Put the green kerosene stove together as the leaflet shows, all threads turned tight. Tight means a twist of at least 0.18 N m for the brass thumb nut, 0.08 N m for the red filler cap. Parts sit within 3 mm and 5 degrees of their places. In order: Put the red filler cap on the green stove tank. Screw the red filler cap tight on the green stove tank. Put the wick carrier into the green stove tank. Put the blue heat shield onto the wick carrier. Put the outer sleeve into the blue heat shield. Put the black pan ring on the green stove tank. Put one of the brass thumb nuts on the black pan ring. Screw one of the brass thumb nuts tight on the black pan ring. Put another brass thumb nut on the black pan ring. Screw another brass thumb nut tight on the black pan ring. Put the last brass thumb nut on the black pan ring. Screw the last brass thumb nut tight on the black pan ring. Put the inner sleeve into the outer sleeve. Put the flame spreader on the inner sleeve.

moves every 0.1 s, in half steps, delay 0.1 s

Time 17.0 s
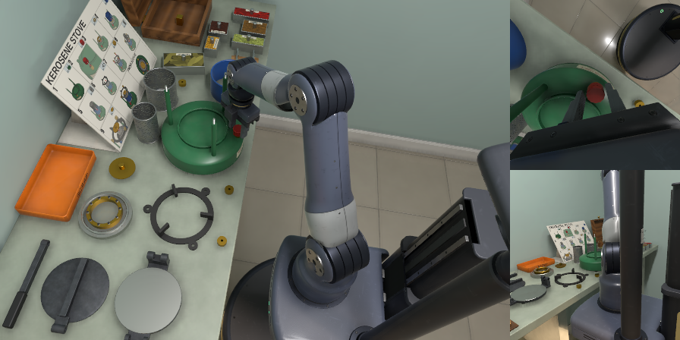C557 R509735438499600502576502435040e542628377

R500498500500382500500
R500498500500398500500
R500500498500482500497
R500500498500570500500
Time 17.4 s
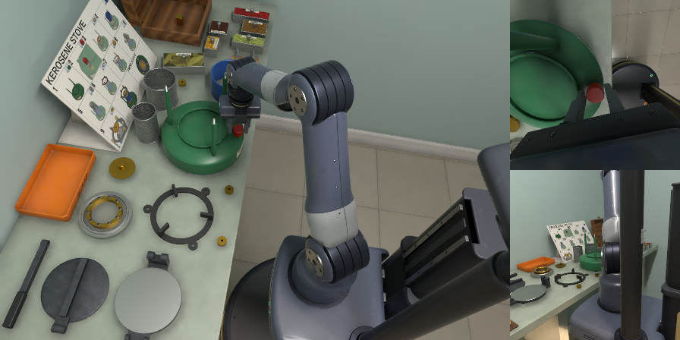C557 R510735439500600502599500514037e542628377

R500500500500610502497
R500500500500618500500
R500500500500618500497
R500500500500618500500
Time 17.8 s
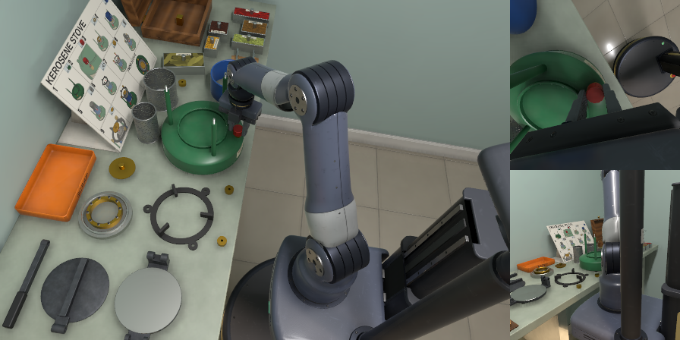C557 R510735438500600501586501448032e542629377

R500500500500618500500
R500498500502620500500
R500500500502620500500
R500500500500618500500
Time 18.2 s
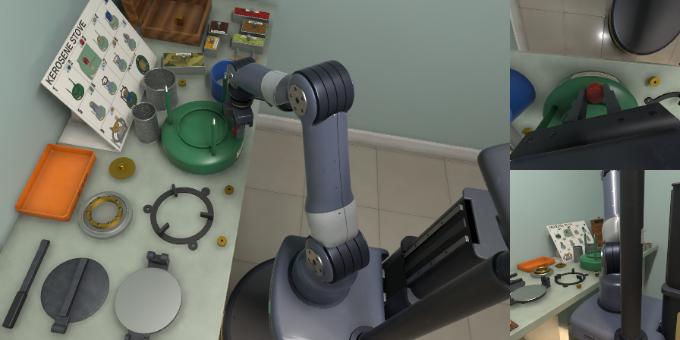C557 R510735438500600502512502401031e542628377

R500500500500618502500
R500500500500618502500
R500500500500620500500
R500498502500620500500
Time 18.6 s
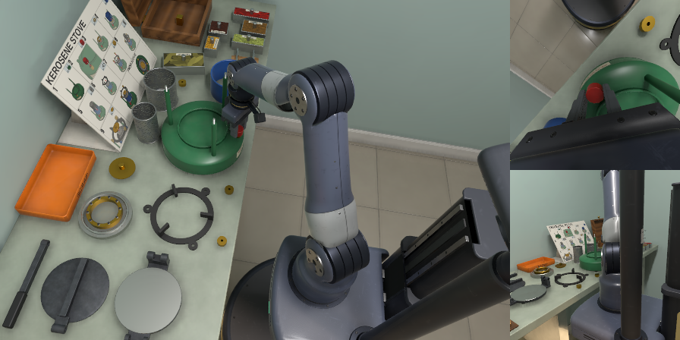C557 R510735438499600502431501428031e542628377

R500498502500618500500
R500498502500610500500
R500498502502570500500
R500498502502526500500
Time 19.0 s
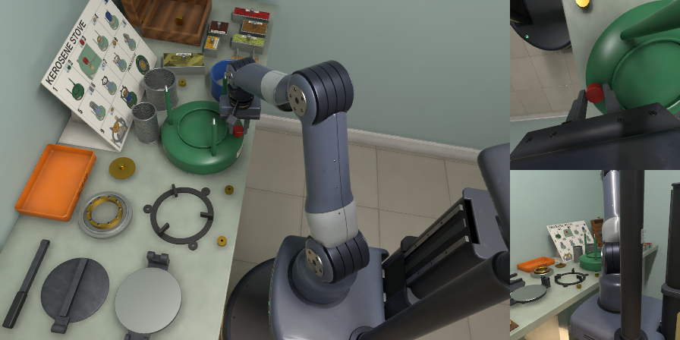C557 R510735438500600501400500507031e542629377

hold
hold
R500498502500448500509
R500498502500398500500
